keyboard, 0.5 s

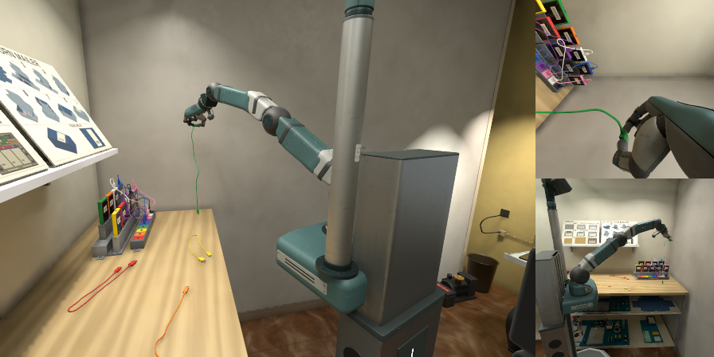R -339 21 1264, -4 70 71, -99 -10 4, 5, tips 15 32 107, 19 59 108, 7 45 63. Base. Camera 501, 1 20 98, 100 -3 0

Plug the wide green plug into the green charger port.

> d41 w38 e4 x5 B 0 0 3.2
